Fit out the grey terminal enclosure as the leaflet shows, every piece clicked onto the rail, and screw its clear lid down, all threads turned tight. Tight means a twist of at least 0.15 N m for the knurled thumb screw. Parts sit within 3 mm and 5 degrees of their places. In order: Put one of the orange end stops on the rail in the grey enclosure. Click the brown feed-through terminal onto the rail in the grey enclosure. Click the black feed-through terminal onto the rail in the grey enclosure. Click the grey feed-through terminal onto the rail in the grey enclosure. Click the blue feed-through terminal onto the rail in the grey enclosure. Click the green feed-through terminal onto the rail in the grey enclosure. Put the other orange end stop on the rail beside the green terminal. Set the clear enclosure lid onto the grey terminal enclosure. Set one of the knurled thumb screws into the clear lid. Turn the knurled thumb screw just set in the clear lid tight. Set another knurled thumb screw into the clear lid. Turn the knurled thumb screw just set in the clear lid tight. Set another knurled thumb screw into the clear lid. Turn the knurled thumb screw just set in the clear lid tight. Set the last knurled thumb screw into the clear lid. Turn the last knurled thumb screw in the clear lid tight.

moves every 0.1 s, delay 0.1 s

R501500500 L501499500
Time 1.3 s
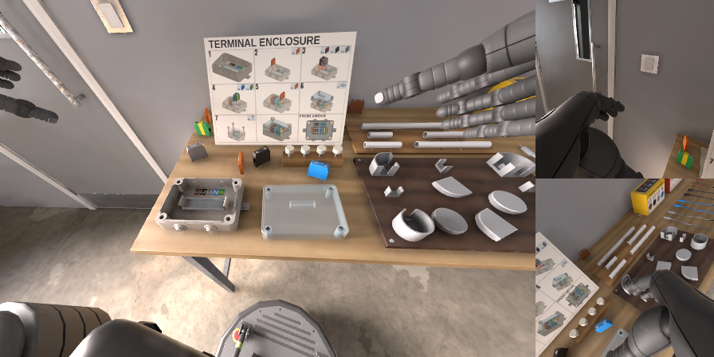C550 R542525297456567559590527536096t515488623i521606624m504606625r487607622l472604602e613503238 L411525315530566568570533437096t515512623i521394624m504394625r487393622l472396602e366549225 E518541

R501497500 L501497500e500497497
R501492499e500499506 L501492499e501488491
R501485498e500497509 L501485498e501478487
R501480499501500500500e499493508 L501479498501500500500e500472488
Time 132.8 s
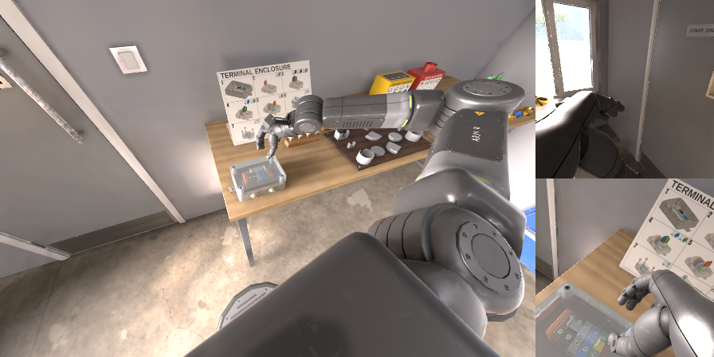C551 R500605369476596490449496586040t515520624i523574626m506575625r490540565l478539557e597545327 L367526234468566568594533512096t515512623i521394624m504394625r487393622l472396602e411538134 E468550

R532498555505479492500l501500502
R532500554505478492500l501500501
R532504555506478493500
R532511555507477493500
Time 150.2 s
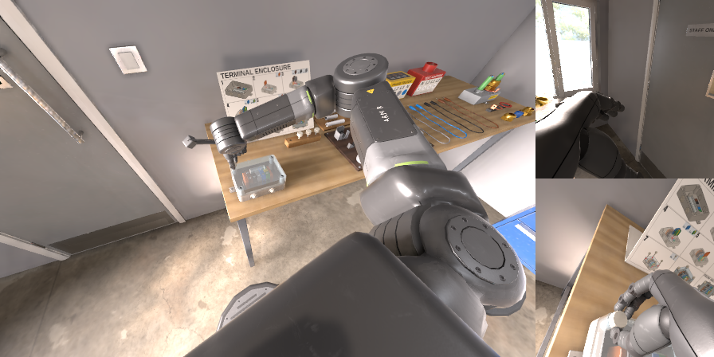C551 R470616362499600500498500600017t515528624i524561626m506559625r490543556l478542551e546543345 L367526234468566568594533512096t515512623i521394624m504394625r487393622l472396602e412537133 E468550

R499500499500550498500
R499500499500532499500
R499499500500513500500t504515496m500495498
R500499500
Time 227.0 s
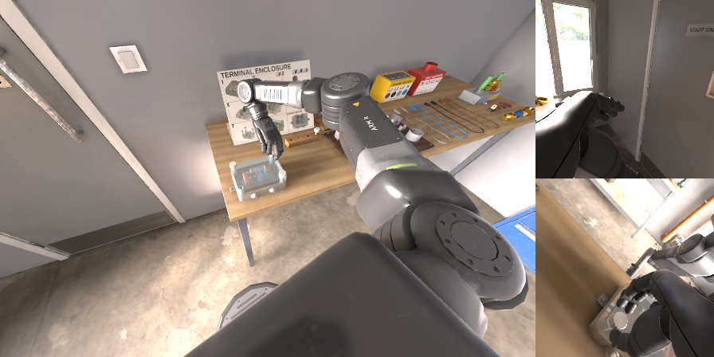C551 R505615374500600500556500417029t515525624i524569625m506569626r490540566l478539559e544551346 L367526234468566568594533512096t515512623i521394624m504394625r487393622l472396602e412537133 E468550

hold
R500500500
Rt500505500i500496500m500494500
R500499500500501500500
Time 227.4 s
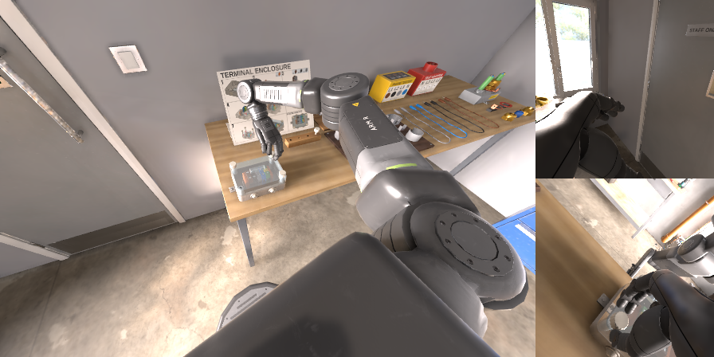C551 R505616374500600500556500417029t515525624i524569625m506569626r490540566l478539559e543551345 L367526234468566568594533512096t515512623i521394624m504394625r487393622l472396602e412537133 E468550

R501500501500502500500t500505500i500496500m500494499
R501500501500503500500t500499500i500495500m500494500
R501500500500503500500m500495500
R501500500500503500500i500495500m501500500
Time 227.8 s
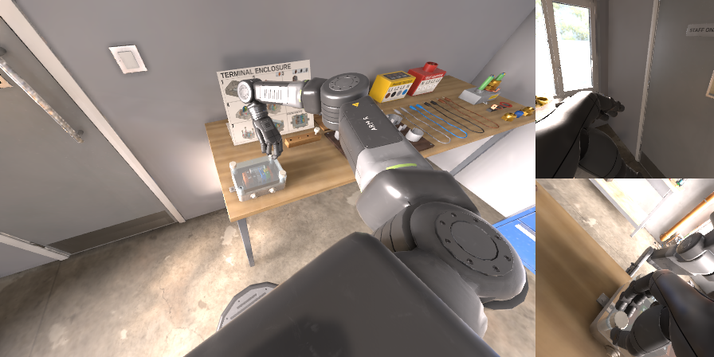C551 R505616374500600500554500416021t515527625i524564625m506562625r490540566l478539559e544551345 L367526234468566568594533512096t515512623i521394624m504394625r487393622l472396602e412537133 E468550

R500500500500506500500i500495500m500501499
R500500501500514500500i500497500
R500500501500527500500t501507499i499498499m499495499
R500500501500542500500t501511498i499497499m500493499r500500497l501500497e520502499
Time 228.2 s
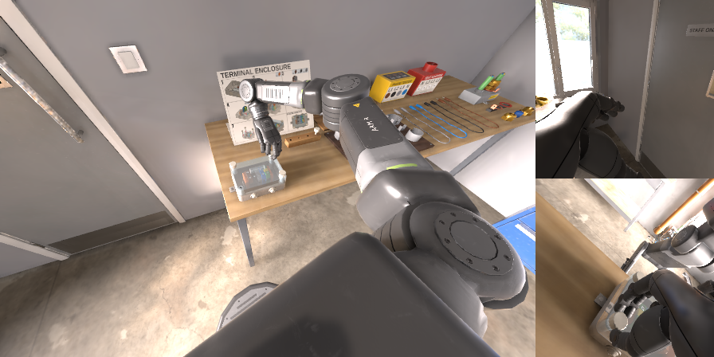C551 R505616374500600500544500410021t515525625i524561626m506562625r490540566l478539559e544551346 L367526234468566568594533512096t515512623i521394624m504394625r487393622l472396602e412537133 E468550

R500500501500552500500
R500500501500557500500t501511497i499496498m500495498r500500497
R501500501500558500500t501511497i499494498m500494497r500500497l501500498e551501492
R501500501500558501500t501512497m499493497r500500497l501500498
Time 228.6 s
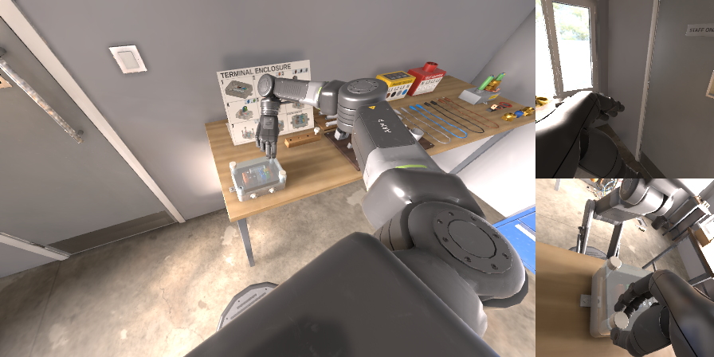C551 R505616374501600500478500402018t515527625i524561626m506560626r490540563l479539557e556553345 L367526234468566568594533512096t515512623i521394624m504394625r487393622l472396602e412537133 E468550

R501500501500557501500t502514497i499494498m499492497l500500498e556495484
R501500501500557500500t502514496i498493497r500500497l500500498
R501500501500556500500l500500498
R501500501501552500500m500492496r500501497l500501498e541490479
